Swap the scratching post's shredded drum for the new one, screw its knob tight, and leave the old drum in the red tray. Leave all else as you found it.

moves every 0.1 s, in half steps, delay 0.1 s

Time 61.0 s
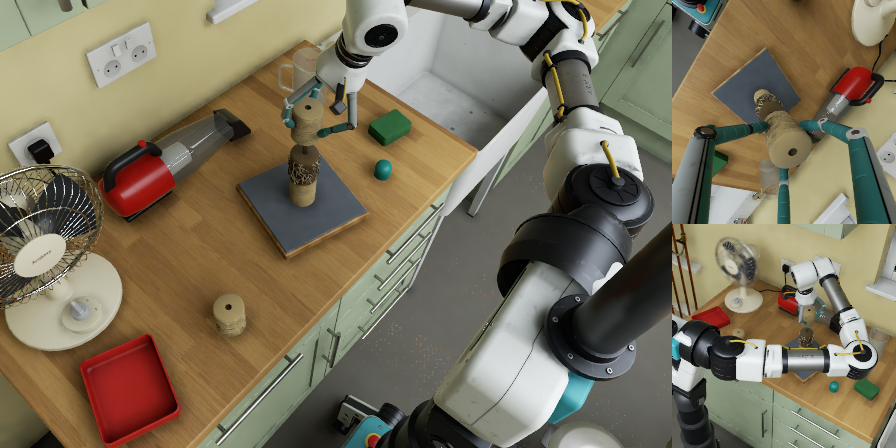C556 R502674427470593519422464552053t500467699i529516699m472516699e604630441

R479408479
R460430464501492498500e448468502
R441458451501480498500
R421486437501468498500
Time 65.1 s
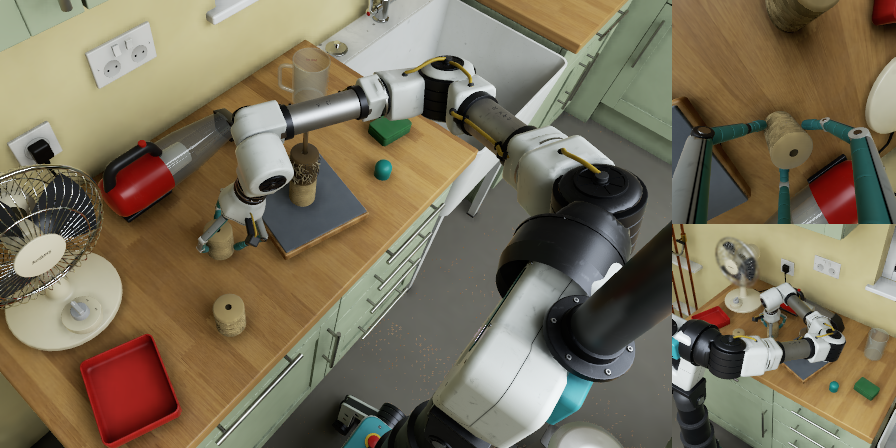C556 R461733394466594508409465521063t500462699i533519700m468519699e563656432

hold
R501490498
R501470498
R504442497
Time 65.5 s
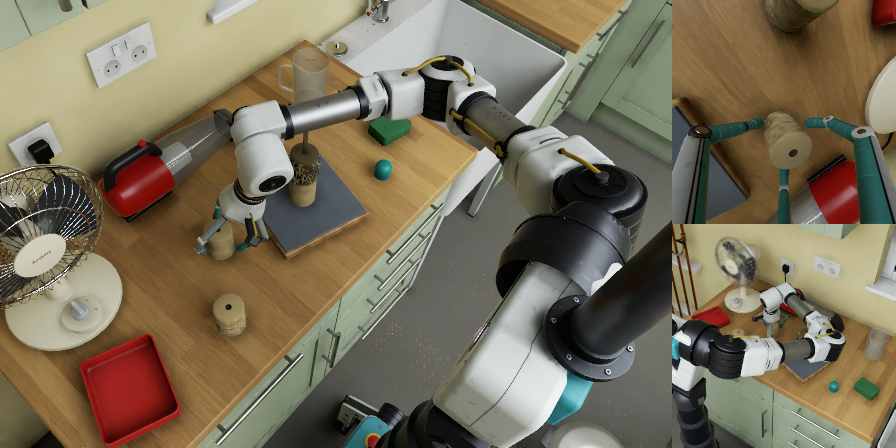C556 R461732394466594508409465521071t500458700i536521700m464521699e563656431

R507410499
R524394500500502500500t500499500
R554396507500508500500
R586414514500514500500
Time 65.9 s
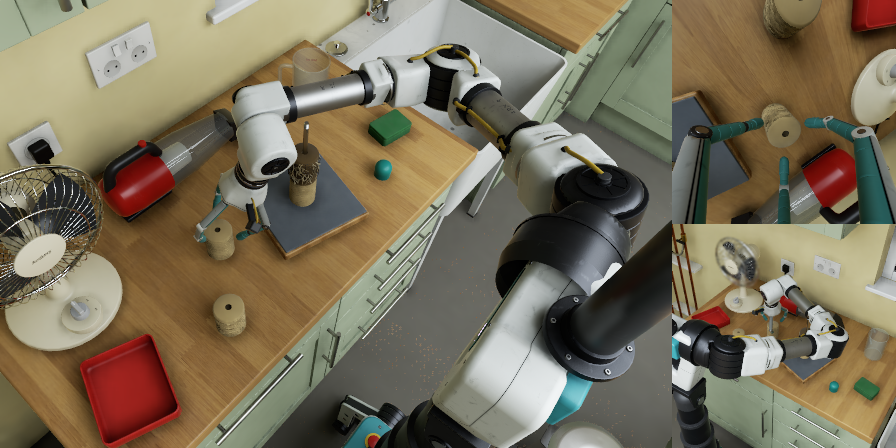C556 R462720395465594508409465521071t500458700i536521700m464521699e564651433

R612430519501518498500
R625440521501518498500
R629444522501520498500
R631448521501520498500
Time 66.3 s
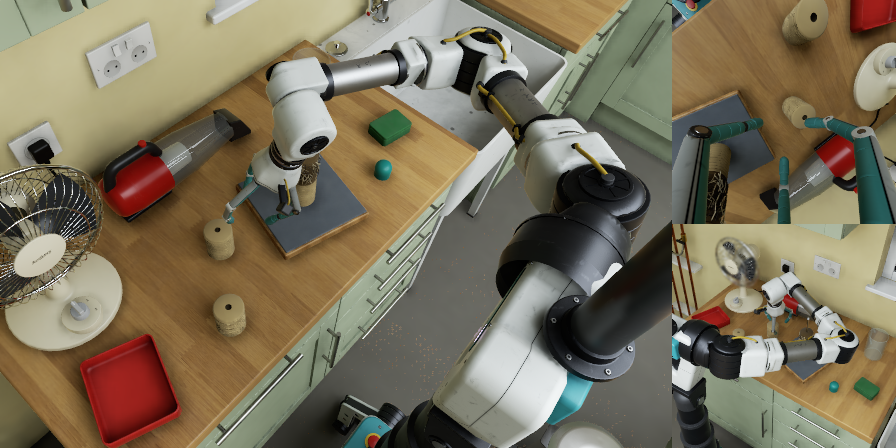C556 R479708398466593511411464529072t500457700i536521700m464521699e575645438

R631448521500520500500
R629448521500520500500
R630448523501520498500
R628448524501522498500
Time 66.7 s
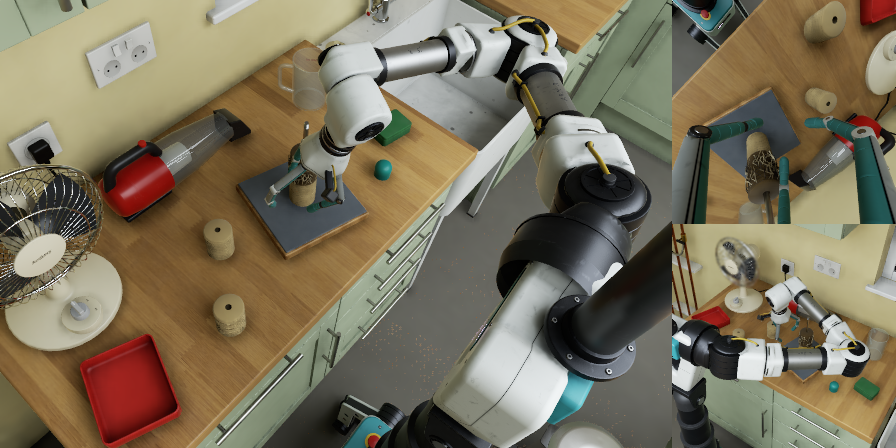C556 R499701403467593515415464538072t500457700i536521700m464521699e594640441

R627448526499524497500
R607450536499526497500
R560456557
R503466574
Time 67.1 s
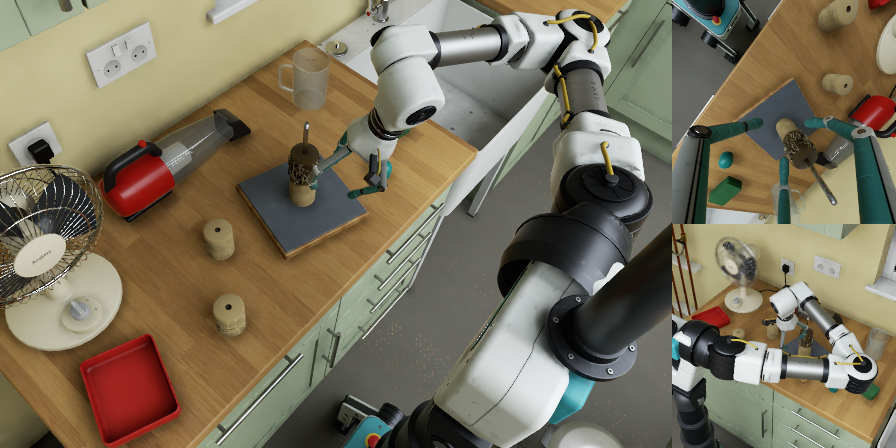C556 R518693408470593519420464549072t500457700i536521700m464521699e613635439

R451482581
R421494576500502500500
R416500562
R424500549
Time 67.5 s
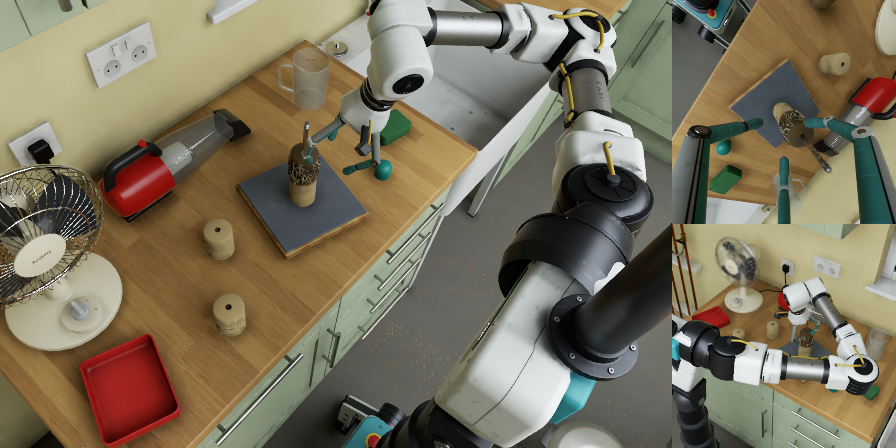C556 R512690420471594519422465552072t500457700i536521700m464521699e615634439

R445500534
R461498522
R477498511
R489498504
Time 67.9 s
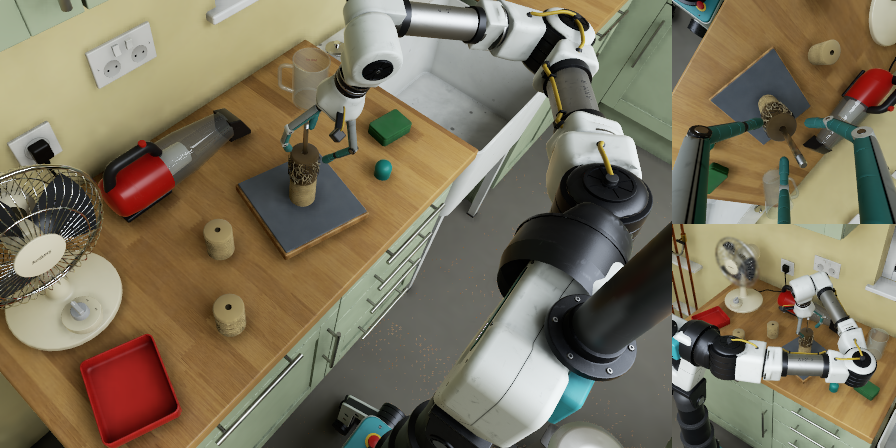C556 R503691426471594519422465552072t500457700i536521700m464521699e607635440

hold
hold
hold
R502522496
R502546496e512506497
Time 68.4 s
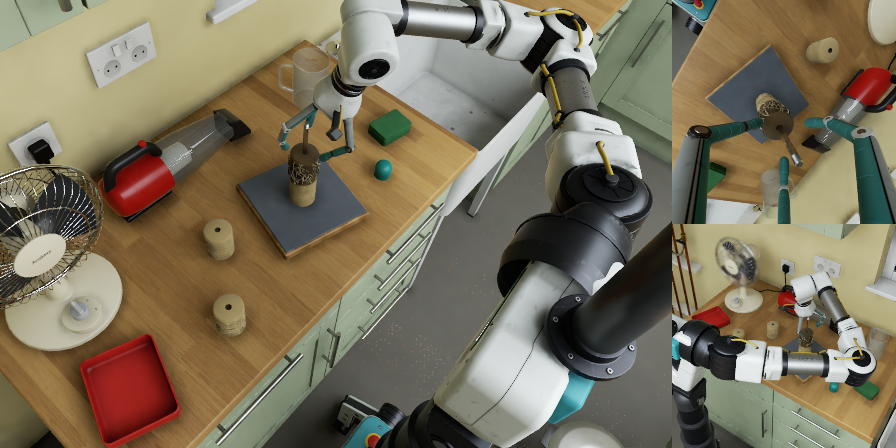C556 R502691427471594519422465552072t500457700i536521700m464521699e606635440

R502570496e517516497
R501578498
R501570498
R502554496
